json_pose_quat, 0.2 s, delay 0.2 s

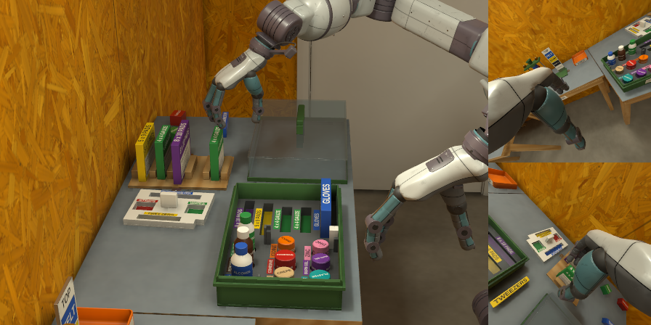R 803 -236 182, 0 -3 -100, 98 18 0, 66, tips 21 8 153, 30 94 155, 6 96 154. L 543 500 273, 0 0 -100, -100 0 0, 119, tips 21 14 152, 30 -130 154, 6 -130 154. Base. Camera 848 1505 913, -3 -90 -44, -100 5 -2
{"right": {"position": [0.803, -0.236, 0.182], "rotation": [0.009, 0.640, 0.769, -0.009], "gripper": 0.066, "thumb": [0.021, 0.008, 0.153], "index": [0.030, 0.094, 0.155], "middle": [0.006, 0.096, 0.154]}, "left": {"position": [0.543, 0.500, 0.273], "rotation": [0.000, -0.707, 0.707, 0.000], "gripper": 0.119, "thumb": [0.021, 0.014, 0.152], "index": [0.030, -0.130, 0.154], "middle": [0.006, -0.130, 0.154]}, "base": [0.000, 0.000, 0.000]}

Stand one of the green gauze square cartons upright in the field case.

{"right": {"position": [0.842, -0.284, 0.173], "rotation": [0.005, 0.734, 0.679, -0.003], "gripper": 0.038, "thumb": [0.021, 0.026, 0.153], "index": [0.030, 0.083, 0.155], "middle": [0.006, 0.084, 0.154]}, "left": {"position": [0.544, 0.500, 0.273]}}
